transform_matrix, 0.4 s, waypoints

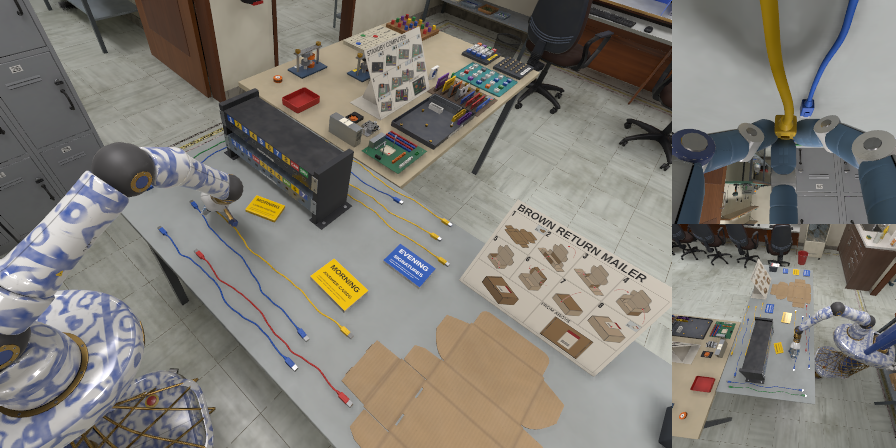R 478 428 68, -17 63 -76, -94 13 32, 6, tips 0 -13 145, 12 8 145, -5 2 145. Base. Camera 411 -432 944, 35 54 -77, 88 -46 8
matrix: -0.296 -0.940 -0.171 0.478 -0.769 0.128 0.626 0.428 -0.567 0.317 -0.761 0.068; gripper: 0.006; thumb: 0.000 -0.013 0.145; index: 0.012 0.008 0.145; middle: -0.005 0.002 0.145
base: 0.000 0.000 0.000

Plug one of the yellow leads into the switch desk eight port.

matrix: -0.592 -0.796 0.124 0.488 -0.548 0.511 0.663 0.428 -0.591 0.325 -0.739 0.114; gripper: 0.000; thumb: 0.000 -0.002 0.140; index: -0.001 -0.002 0.137; middle: 0.007 -0.005 0.137
